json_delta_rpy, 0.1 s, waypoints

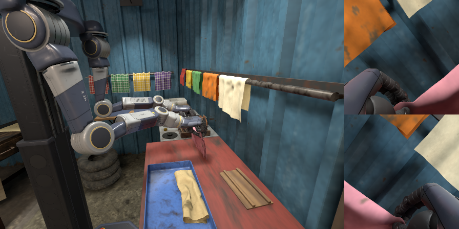R 561 36 956, 50 6 -87, 86 13 50, 0, tips 17 40 124, 24 53 125, 7 52 125, -10 43 56, -22 41 51. L 559 235 955, 50 -7 -87, -86 11 -50, 0, tips 16 -41 123, 24 -53 125, 6 -53 124, -10 -43 56, -22 -41 51. Base. Camera 360 -689 1290, 8 95 -29, 99 -10 -5

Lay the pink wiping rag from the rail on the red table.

{"right": {"position": {"x": -12.5, "y": -0.1, "z": -17.5}, "rotation": {"roll": 0.1, "pitch": 0.0, "yaw": 0.0}, "thumb": {"thumb_x": 0.7, "thumb_y": 17.7, "thumb_z": -7.4}, "index": {"index_x": -2.8, "index_y": -9.4, "index_z": -4.1}, "middle": {"middle_x": -1.6, "middle_y": -8.3, "middle_z": -4.6}, "ring": {"ring_x": 0.7, "ring_y": -0.2, "ring_z": 0.0}, "little": {"little_x": 0.7, "little_y": -0.8, "little_z": 0.2}}, "left": {"position": {"x": -11.8, "y": -0.5, "z": -17.3}, "rotation": {"roll": -0.4, "pitch": -4.6, "yaw": -0.2}, "grip": 0.01, "thumb": {"thumb_x": 1.2, "thumb_y": -15.7, "thumb_z": -6.6}, "index": {"index_x": -2.1, "index_y": 9.0, "index_z": -3.6}, "middle": {"middle_x": -0.2, "middle_y": 7.9, "middle_z": -4.2}, "ring": {"ring_x": -0.5, "ring_y": 0.2, "ring_z": -0.1}, "little": {"little_x": 0.7, "little_y": 1.0, "little_z": 1.2}}, "base": {"forward": 0.0, "left": -0.1, "turn_left": 0.0}}
